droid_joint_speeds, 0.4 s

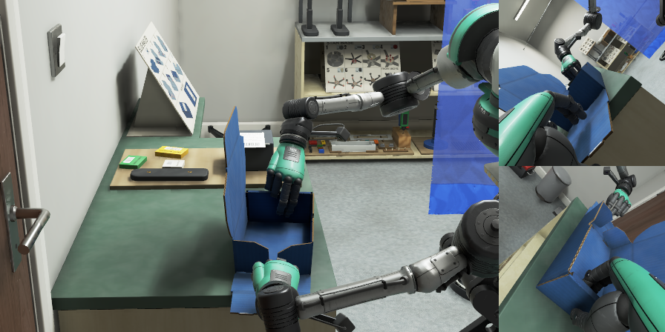R joints 51 45 -52 102 77 -60 -48, 503 -89 33, 23 1 -97, 9 100 4, 5, tips 15 36 123, 23 56 124, 6 56 124, -10 43 54, -22 42 50. L joints 51 38 -33 44 121 -94 -118, 537 256 9, 16 -59 -79, 21 80 -56, 64, tips 15 -8 124, 24 -86 125, 6 -87 125, -10 -40 66, -22 -39 60. Torso joints 232. Base. Camera 591 1396 682, -1 -94 -35, -100 1 -1

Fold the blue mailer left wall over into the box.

[0.00, 0.00, 0.00, 0.00, 0.00, 0.00, 0.00, 1.00, 0.000, 0.000, 0.000, 0.000, 0.000, 0.000, 0.000, 0.000, 0.000, 0.000, 0.000, 0.000, 0.000, 0.000, 0.000, 0.05, 0.12, -0.04, 0.29, 0.08, 0.04, 0.37, 0.33, 0.000, 0.000, 0.000, 0.000, 0.000, 0.000, 0.000, 0.000, 0.000, 0.000, 0.000, 0.000, 0.000, 0.000, 0.000, 0.000, 0.000, 0.000, 0.000]
